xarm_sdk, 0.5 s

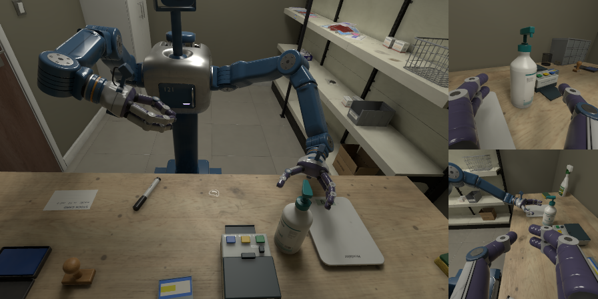R 659 38 289, -2 91 -41, 100 2 -1, 19, tips 0 -18 146, 12 17 147, -12 18 147. L 736 401 111, 86 -50 -6, -50 -87 0, 116, tips 0 68 145, 12 -65 147, -12 -65 147. Camera 1155 128 580, -79 8 -61, 5 100 7
right.set_servo_cartesian([659.2, 38.5, 288.9, -179.1, -65.6, 90.4])
right.set_gripper_position(127)
right.move_thumb(0.0, -18.5, 145.7)
right.move_index(11.5, 17.0, 146.6)
right.move_middle(-11.5, 17.8, 146.5)
left.set_servo_cartesian([735.5, 401.5, 111.5, -179.9, -86.4, -30.1])
left.set_gripper_position(780)
left.move_thumb(0.0, 67.7, 145.4)
left.move_index(11.5, -65.1, 146.9)
left.move_middle(-11.5, -65.0, 146.7)

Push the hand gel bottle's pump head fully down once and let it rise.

right.set_servo_cartesian([659.3, 38.7, 289.4, -179.4, -65.6, 90.7])
right.set_gripper_position(133)
right.move_thumb(0.0, -18.7, 145.8)
right.move_index(11.5, 17.3, 146.7)
right.move_middle(-11.5, 18.4, 146.8)
left.set_servo_cartesian([702.6, 421.5, 131.5, -181.1, -86.2, -29.1])
left.set_gripper_position(774)
left.move_thumb(0.0, 66.9, 145.6)
left.move_index(11.5, -65.5, 146.8)
left.move_middle(-11.5, -65.4, 146.6)
